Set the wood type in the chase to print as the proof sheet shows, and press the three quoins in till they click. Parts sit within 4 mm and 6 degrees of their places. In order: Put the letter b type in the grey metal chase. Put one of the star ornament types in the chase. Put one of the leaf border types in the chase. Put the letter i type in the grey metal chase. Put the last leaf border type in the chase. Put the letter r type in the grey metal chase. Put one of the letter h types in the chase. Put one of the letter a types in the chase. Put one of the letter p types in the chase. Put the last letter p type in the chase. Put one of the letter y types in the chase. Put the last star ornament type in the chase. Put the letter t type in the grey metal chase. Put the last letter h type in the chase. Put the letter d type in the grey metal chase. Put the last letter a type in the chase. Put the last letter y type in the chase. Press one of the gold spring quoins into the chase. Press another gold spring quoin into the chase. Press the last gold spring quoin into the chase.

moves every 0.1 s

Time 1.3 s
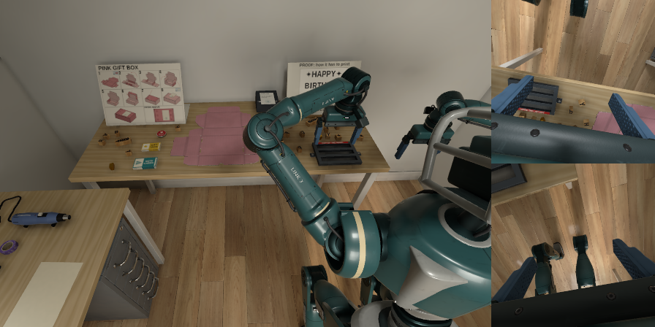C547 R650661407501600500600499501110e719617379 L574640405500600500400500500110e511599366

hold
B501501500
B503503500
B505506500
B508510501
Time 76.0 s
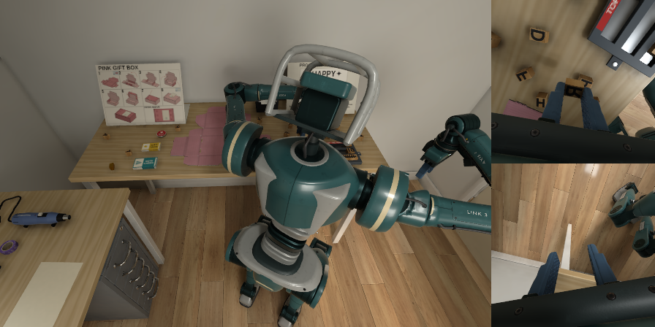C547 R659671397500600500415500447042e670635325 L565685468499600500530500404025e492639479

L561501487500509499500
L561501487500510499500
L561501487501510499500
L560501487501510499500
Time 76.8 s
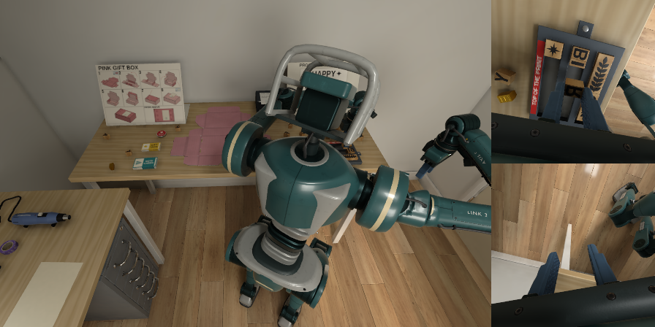C547 R659671397500600500415500447042e670635325 L611688456499600500504500400025e537640466

L506514501
L501505501500500499500
hold
hold
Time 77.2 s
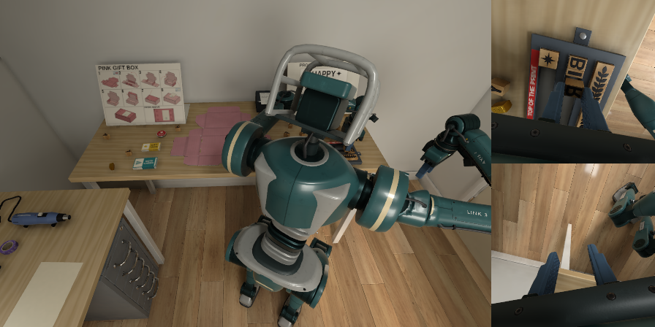C547 R659671397500600500415500447042e670635325 L613692456500600500504500400025e538641466

hold
hold
hold
L499501500
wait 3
L499502501
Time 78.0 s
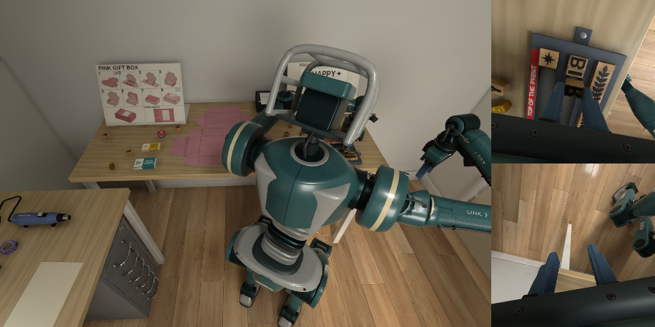C547 R659671397500600500415500447042e670635325 L613692456500600500504500400025e538641466

L499504501
L500508501
L500510500
L500511500
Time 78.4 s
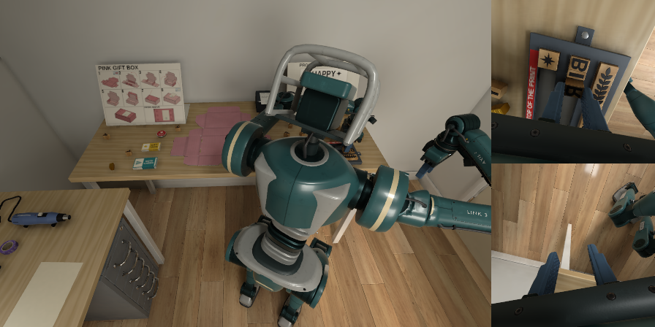C547 R659671397500600500415500447042e670635325 L613695456500600500504500400025e538643466

L501510500
L502508500
L503505500
hold
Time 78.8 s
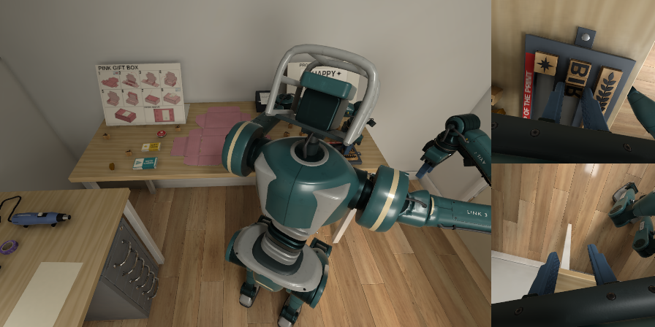C547 R659671397500600500415500447042e670635325 L613698456500600500504500400025e539645466

hold
hold
L501501500500500500510
L501501500500500500507
hold
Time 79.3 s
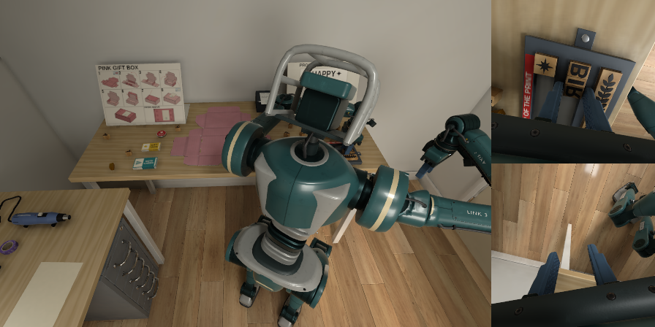C547 R659671397500600500415500447042e670635325 L614699456500600500504500400032e539645465

L500500500
L499496500
L499490500
L494482501500503500500
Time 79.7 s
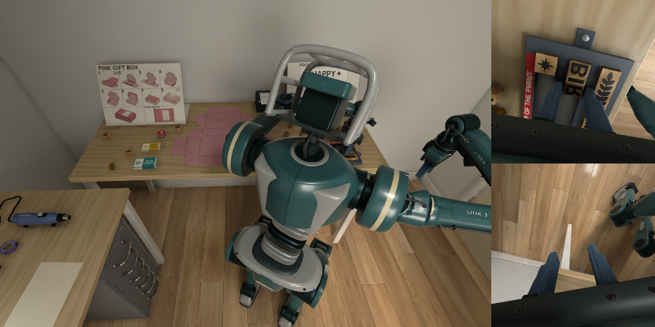C547 R659671397500600500415500447042e670635325 L613697456500600500504500400032e539644466

L485478504500507500500
L469481508500514500510
L453490512500523500500
L442497514499528500500
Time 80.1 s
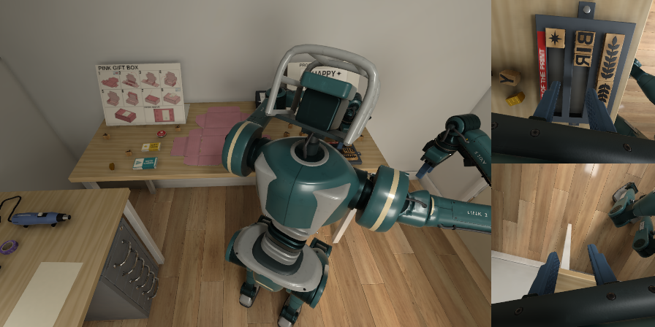C547 R659671397500600500415500447042e670635325 L601690460500600500483500401042e527640472

L438500515499530501500
L438501515500530501500
L438501515500530501500
L438501515499530501500
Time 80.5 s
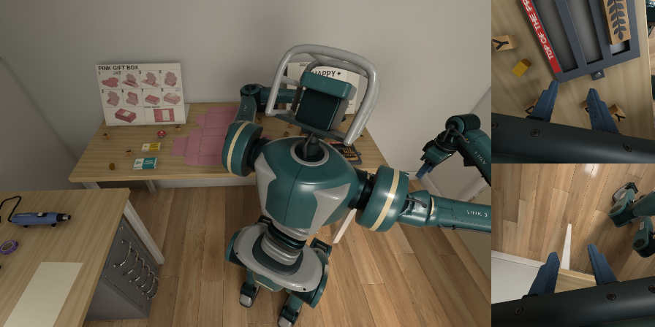C547 R659671397500600500415500447042e670635325 L576689467500600501444501417042e501641479

L438500515499530501500
L439500514499530500500
L440501514499529500500
L449505512500524501500
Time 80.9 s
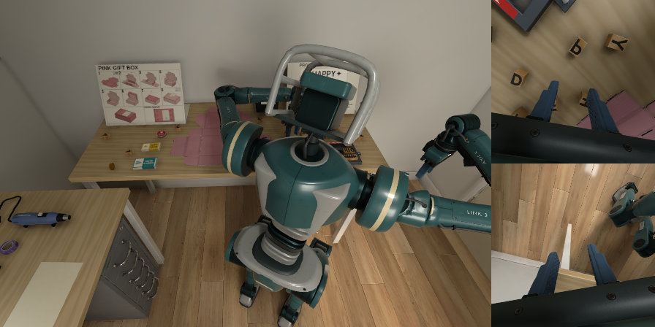C547 R659671397500600500415500447042e670635325 L554689473501600500417501444042e475642477

L465512508500517501500
L482513504500510501500
L493508502
hold
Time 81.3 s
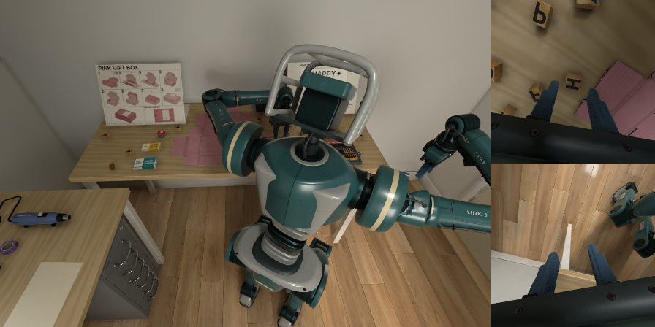C547 R659671397500600500415500447042e670635325 L541694476500600500407500464042e465644473

hold
hold
L500506500500499500497
L500513500500498500493
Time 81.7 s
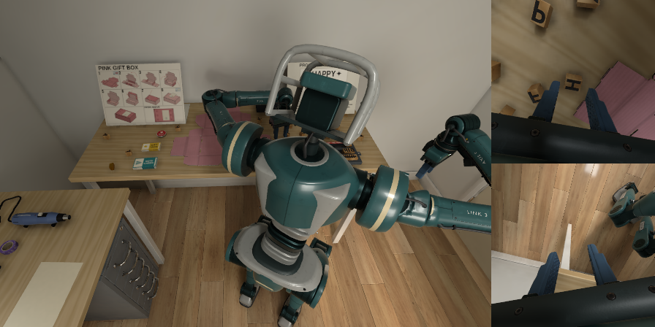C547 R659671397500600500415500447042e670635325 L541695476500600500407500463035e466645473

L500516500
L500513500
L500508500
hold
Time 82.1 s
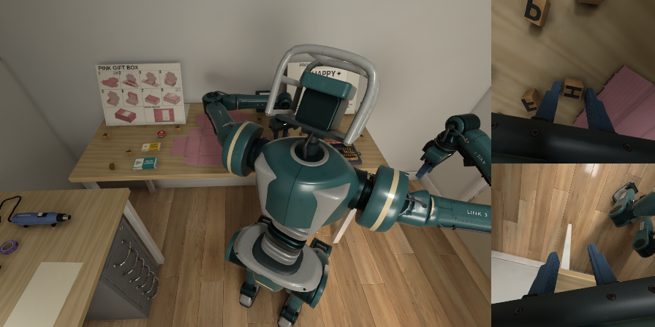C547 R659671397500600500415500447042e670635325 L541700476500600500407500462035e465647473

hold
hold
L500500500500500500484
L500501500
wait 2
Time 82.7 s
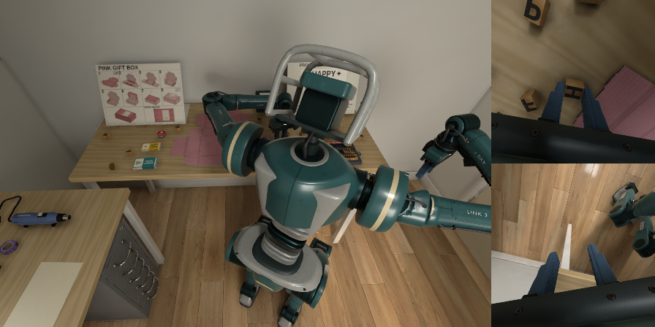C547 R659671397500600500415500447042e670635325 L541700476500600500408500462025e465647473

hold
L500500500500500500493
L500500500500500500504
L500498500
L500488500
L502475500500499500500e503487502
L510468499500495500500
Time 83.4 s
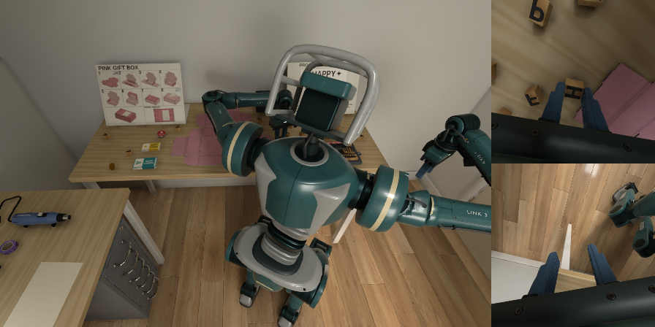C547 R659671397500600500415500447042e670635325 L541695476500600500408500462025e466645473

L521469498500490500500
L539480497500482500500
L555493495500474500500
L563499494500470500500
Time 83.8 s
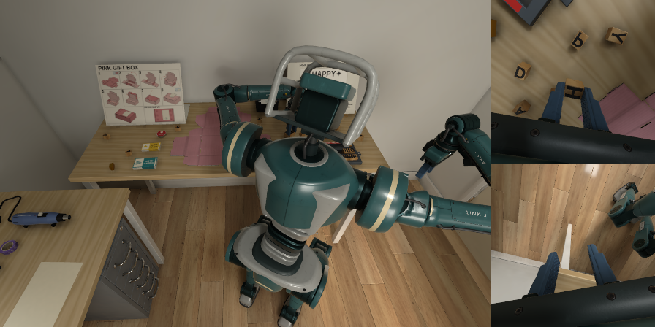C547 R659671397500600500415500447042e670635325 L556686474500600500420500440025e481641478

L564500494500470500500
L563500494501470499500
L563501494501470499500
L564501494501469499500
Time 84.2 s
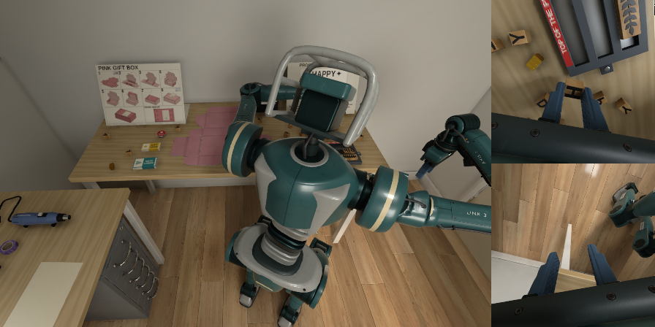C547 R659671397500600500415500447042e670635325 L582686471499600500453499412025e508640478

L563501494501470499500
L561502495501471499500
L556504495501473499500
L540511497501481499500
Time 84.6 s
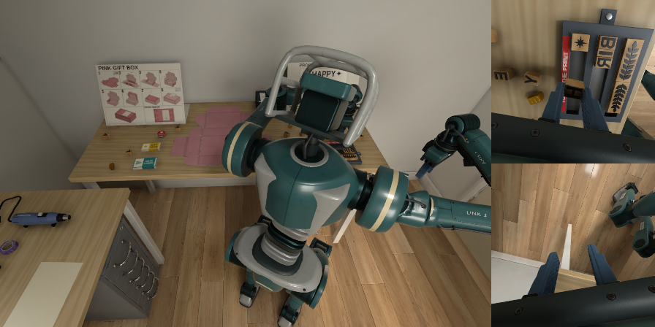C547 R659671397500600500415500447042e670635325 L608687467500600499494499400025e533639469

L522517499501489499500
L508514501
L502506500500499500500
hold
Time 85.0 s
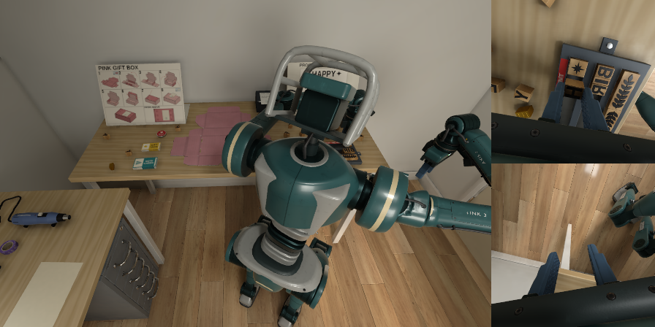C547 R659671397500600500415500447042e670635325 L614692467500600500504500400025e538641466

hold
L500503501
L501506500
L501509500
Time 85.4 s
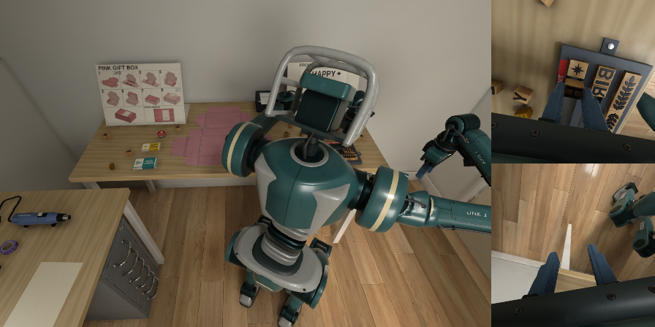C547 R659671397500600500415500447042e670635325 L614693467500600500504500400025e538642466

L500511500
L500512500
L501510500
L502507500
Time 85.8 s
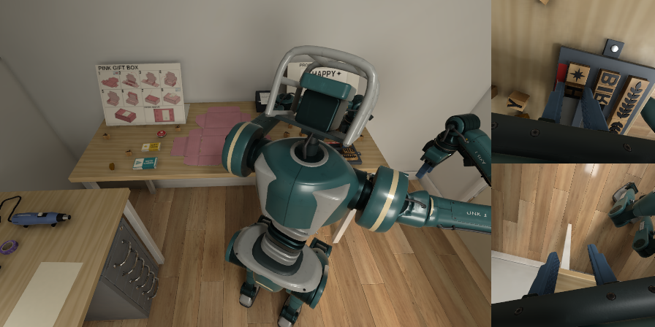C547 R659671397500600500415500447042e670635325 L614698467500600500504500400025e539644466

L503505500
hold
hold
hold
L500501500500500500510
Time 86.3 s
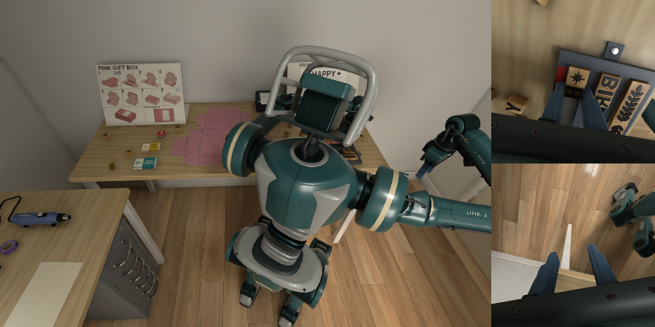C547 R659671397500600500415500447042e670635325 L615698467500600500504500400025e539645465

L500501500500500500507
hold
hold
L500496500
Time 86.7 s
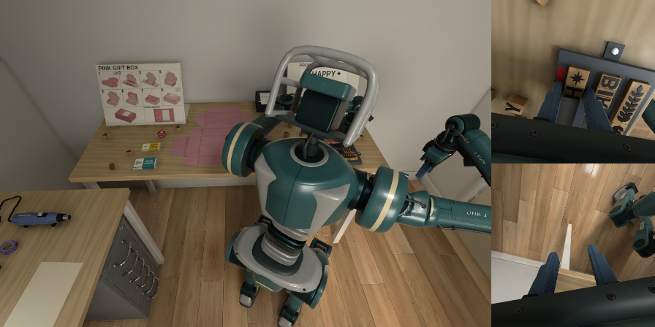C547 R659671397500600500415500447042e670635325 L615699467500600500504500400032e539645465

L500490500
L496481501500498500500
L488475503500493500500
L473477507500484500510
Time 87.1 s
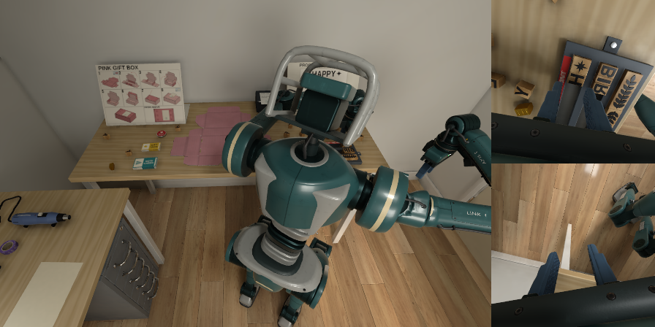C547 R659671397500600500415500447042e670635325 L611690468500600500511500401032e537641467

L454488511500474500500
L441496514500467500500e442496525
Re500498500 L437500515499464500500
L438500515499464500500e439499514
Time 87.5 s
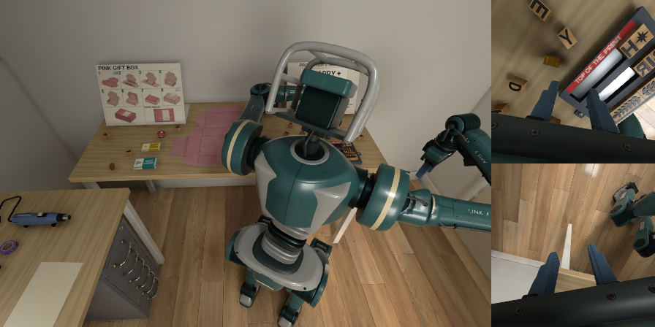C547 R659671397500600500415500447042e670634325 L587689474501600500555499417042e515639476

L437502514499464501500
L438498515500464501500
L437499514500464501500
L437500514499464501500
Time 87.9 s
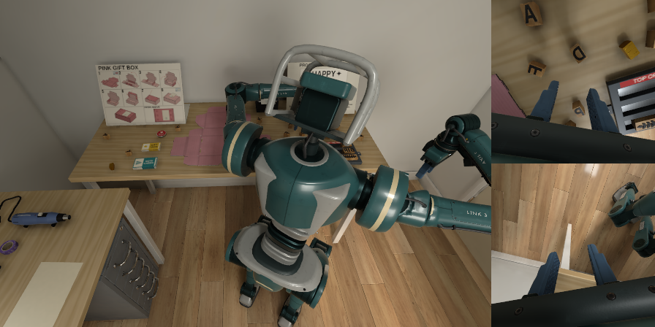C547 R659671397500600500415500447042e670635325 L562688481501600501589500455042e489640479

L437500514499464501500
L437500515500464501500
L437500515500464501500
L438500515500464501500
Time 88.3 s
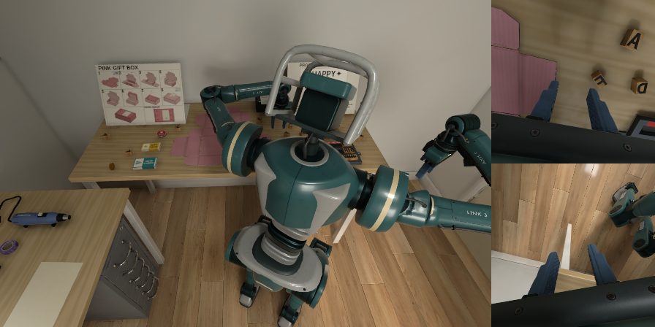C547 R659671397500600500415500447042e670635325 L535688488500600500600500507042e465641473

L439499514500465500500
L446499512500470500500
L458499509500476501500
L474500506500485501500
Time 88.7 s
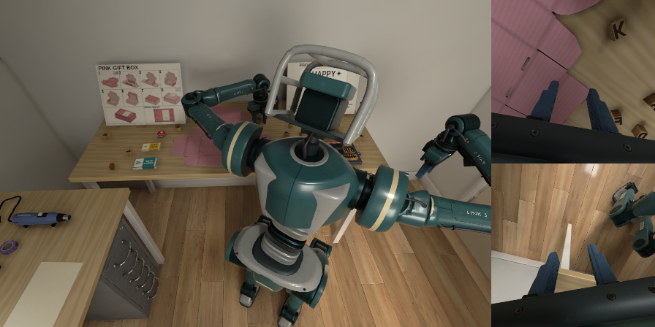C547 R659671397500600500415500447042e670635325 L515688493500600500589499546042e447641463

L489500503500494501500
hold
hold
L500500500500500500500
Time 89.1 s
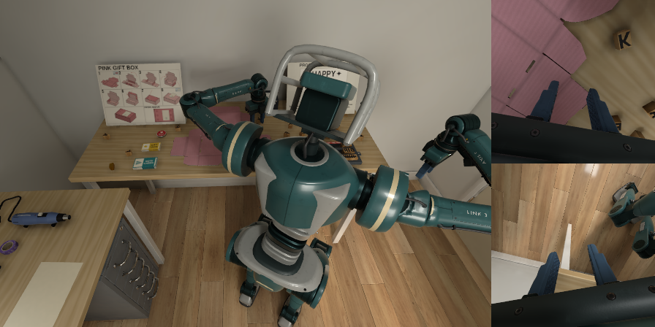C547 R659671397500600500415500447042e670635325 L514688494500600500588500548042e446641462

hold
B500502501
B498505504
B497511508
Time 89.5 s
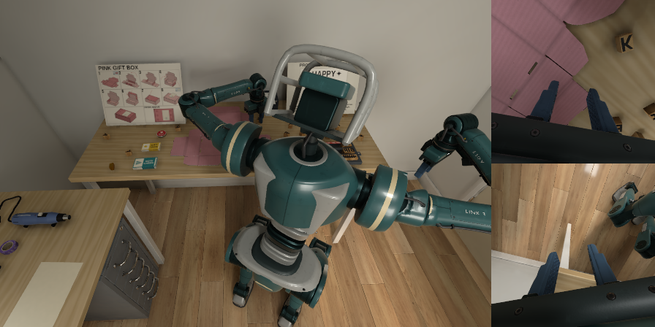C547 R657671398500600500416500446042e669635326 L511688494500600500587500549042e444641462

B495516512
L500501501 B494522516
B492526520
B491530522
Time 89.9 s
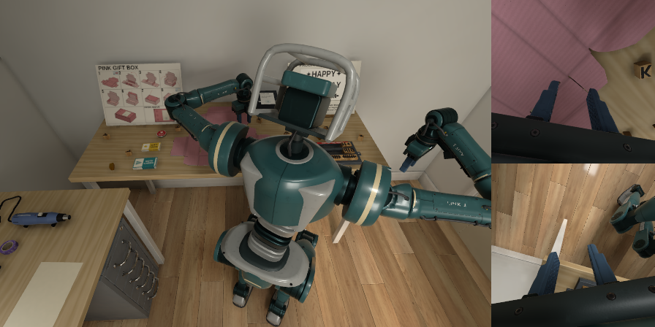C547 R646671406500600500419500442042e662635333 L495688494500600500585500553042e432641459

B490533524
B489535526
B489537528
B489537528
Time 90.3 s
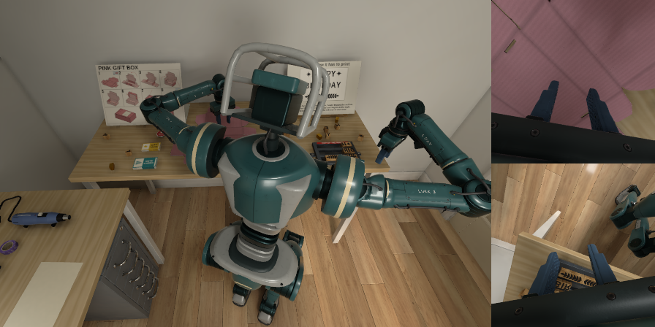C547 R626671417500600500423500436042e649635345 L469688493500600500580500560042e410641453

B489536527
B489535526
B490533525
B491530523
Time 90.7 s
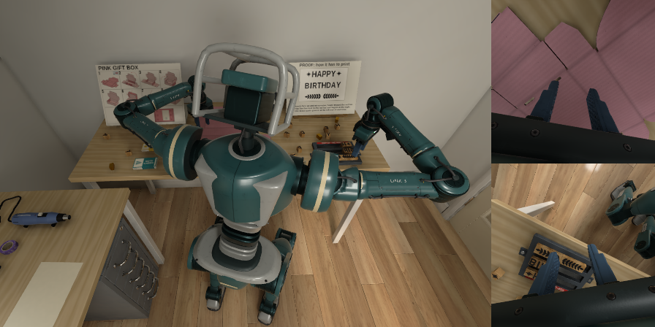C547 R607671426500600500428500430042e635635357 L445688490500600500575500566042e388641445

B492526520
B493522516
B495517512
B497511508
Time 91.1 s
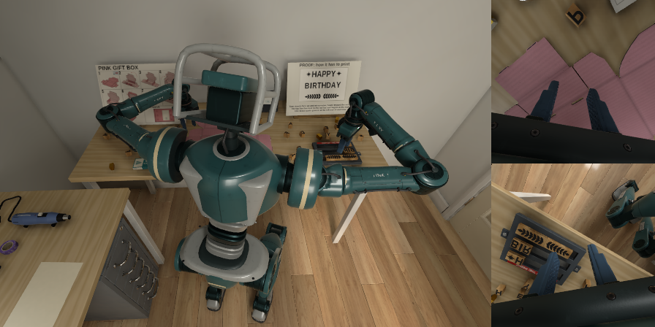C547 R595671430500600500432500427042e625635363 L430688487500600500573500569042e374641440

B499505504
hold
hold
L487500502500493500500
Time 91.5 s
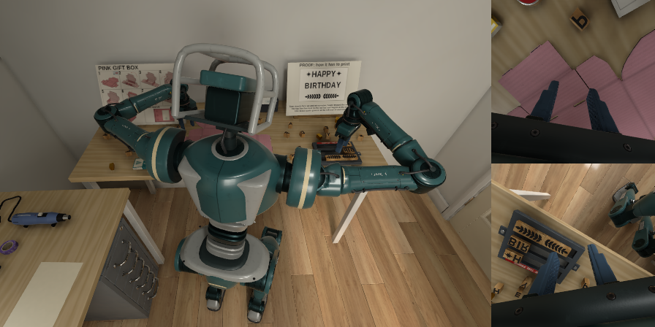C547 R595671431500600500432500427042e624635364 L429688487500600500572500570042e372641439

L472500504500484500500
L454501507500475500500
L444501509500469500500
L437501510500465500500
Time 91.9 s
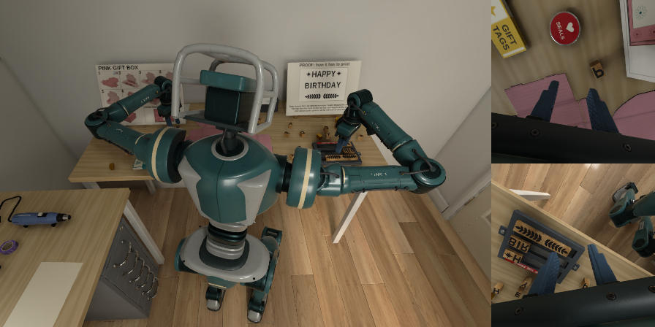C547 R595671431500600500432500427042e624635364 L409688491501600500540500592042e367642431

L435500510500464501500
L435500508500464501500
L436501507500464501500
L435501503500464501500
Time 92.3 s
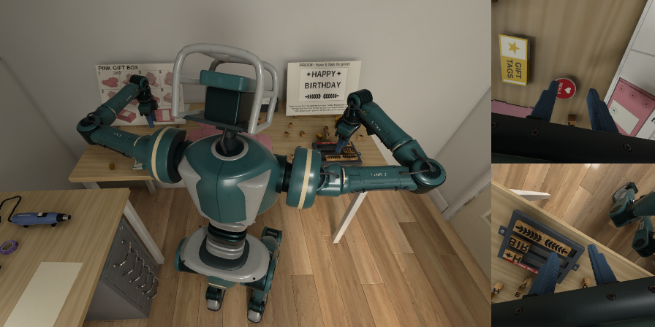C547 R595671431500600500432500427042e624635364 L382688495501600500488500599042e363642424

L435501498500464501500
L436500492500463501500
L437500488501464501500
L437500486501464501500
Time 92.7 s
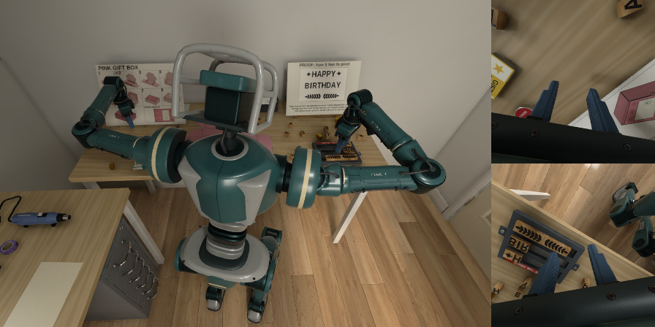C547 R595671431500600500432500427042e624635364 L355688493501600500439500579042e362642419

L436501486500464501500
L438501486500465501500
L443503487500468501500
L459509490500477501500
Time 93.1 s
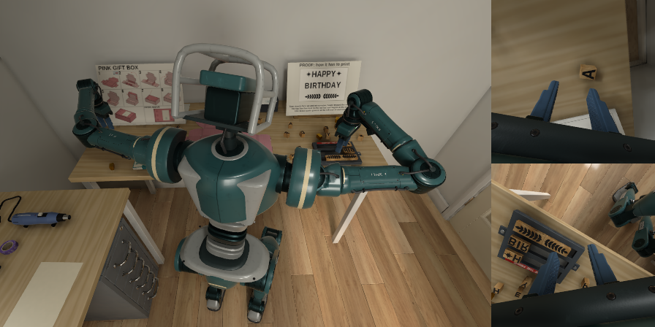C547 R595671431500600500432500427042e624635364 L329690487501600500409501541042e362642420

L476516495500486501500
L489512499
L497505500
hold
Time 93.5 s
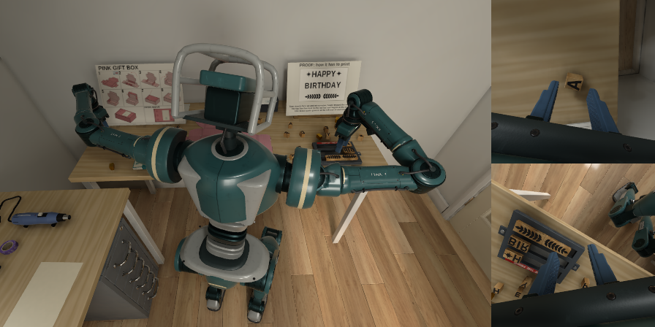C547 R595671431500600500432500427042e624635364 L325694487500600500406500533042e363643422

hold
L500507501500500500497
L499514501500499500493
L500516501
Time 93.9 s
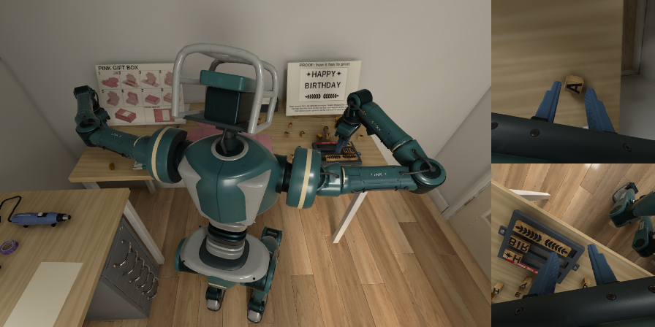C547 R595671431500600500432500427042e624635364 L325697487500600500406500533035e363643422

L500514500
L500508500
hold
hold
hold
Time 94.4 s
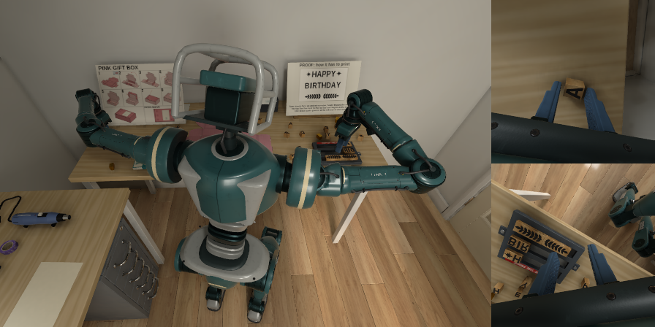C547 R595671431500600500432500427042e624635364 L325700487500600500406500533035e363644422

L500501500500500500484
hold
L500501500
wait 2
L500500500500500500493
L500500500500500500504
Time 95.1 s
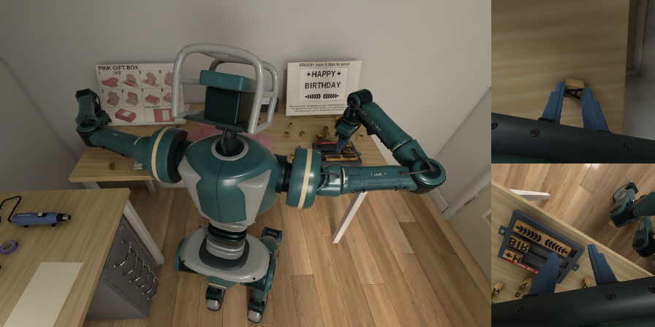C547 R595671431500600500432500427042e624635364 L325700487500600500406500533025e363644422

L500498500
L500487500
L502474501500501500500
L510465501500505500500
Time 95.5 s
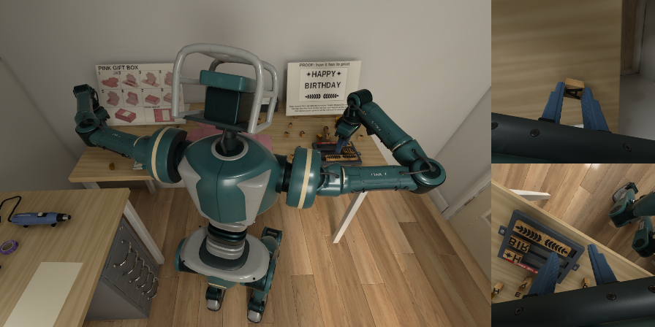C547 R595671431500600500432500427042e624635364 L326693487500600500406500534025e363643422

L521466503500512500500
L539478505500522500500
L556492506499532499500
L565499507499537499500
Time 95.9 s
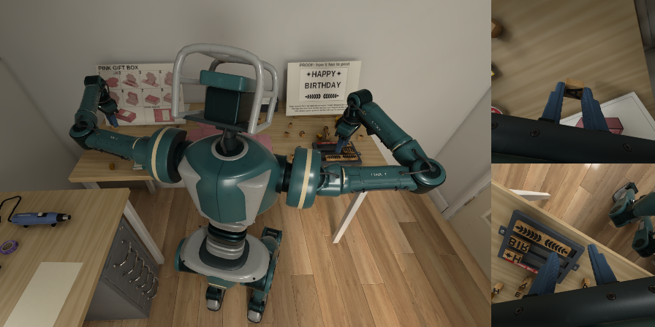C547 R595671431500600500432500427042e624635364 L344685489499600500424500565025e361642417

L567500507499538499500
L567500507499538499500
L567500506499538498500
L567500502499539498500
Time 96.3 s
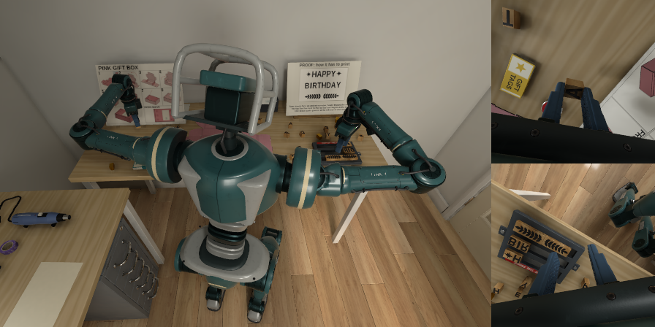C547 R595671431500600500432500427042e624635364 L372685490499600500470500595025e361642417

L567501498500539499500
L566501493500538499500
L566500488499538499500
L566499485499538499500
